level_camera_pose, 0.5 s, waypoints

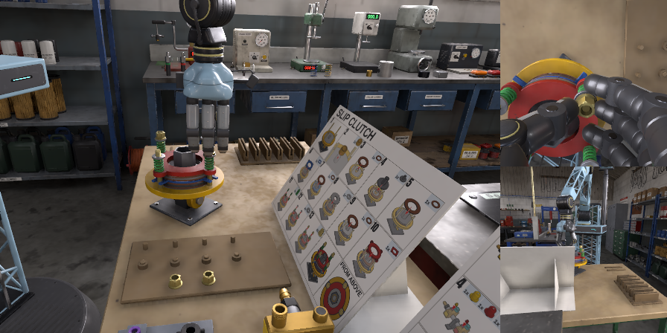R -80 277 728, -1 100 1, 7 1 -100, 14, tips 0 -17 175, 30 9 176, 0 20 179, -30 10 175. Base. Camera 1308, 2 41 91, 100 -4 0
R480569432499600501507501400014t500500500i500500500m500500500r500500500 B500500500

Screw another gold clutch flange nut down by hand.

R481570432499600501420500440000t500509497m500487496 B500500499
